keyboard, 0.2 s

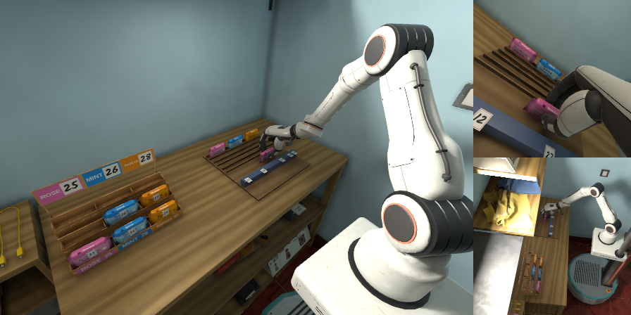R 177 619 904, -15 97 17, -66 -23 72, 19, tips 22 46 176, 34 86 178, 9 87 178, -14 57 91, -30 56 82. Base. Camera 1493, 2 59 81, 100 -4 0

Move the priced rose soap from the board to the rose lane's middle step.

> d1 r7 s1 q1 x15 ring 0 0 -3 little 1 1 -3
